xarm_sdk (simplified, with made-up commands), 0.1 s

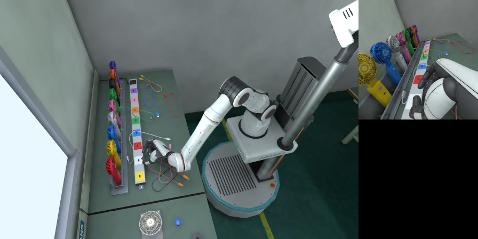R 736 9 72, 77 -13 -62, -17 -99 1, 10, tips 24 44 155, 25 89 157, 9 62 105, -14 57 94, -30 55 85. Base. Camera 675 661 1137, -15 -62 -77, -97 24 -1
arm.set_servo_cartesian([736.2, 9.5, 72.4, 179.5, -51.8, -9.1])
arm.set_gripper_position(61)
arm.move_thumb(24.1, 44.4, 155.0)
arm.move_index(24.7, 89.2, 156.5)
arm.move_middle(9.0, 61.6, 105.1)
arm.move_ring(-14.0, 57.1, 93.6)
arm.move_little(-30.4, 55.0, 84.7)
base.move(0.0, 0.0, 0.0)

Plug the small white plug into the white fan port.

arm.set_servo_cartesian([709.8, 14.1, 88.9, 179.5, -51.7, -9.2])
arm.set_gripper_position(60)
arm.move_thumb(24.2, 45.2, 154.9)
arm.move_index(25.1, 89.3, 156.7)
arm.move_middle(8.9, 61.8, 105.3)
arm.move_ring(-14.1, 57.2, 93.0)
arm.move_little(-30.1, 54.8, 84.6)
